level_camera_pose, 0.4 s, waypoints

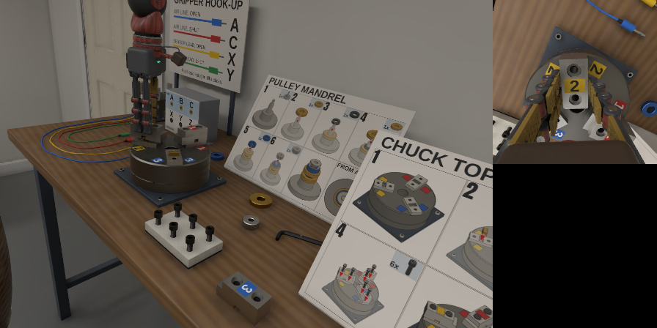R -216 264 785, 0 100 -1, 24 1 97, 35. Camera 408, 5 41 91, 99 -11 0
R446566446500600499524501597035

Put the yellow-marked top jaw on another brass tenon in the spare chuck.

R446566446500600499524501597000
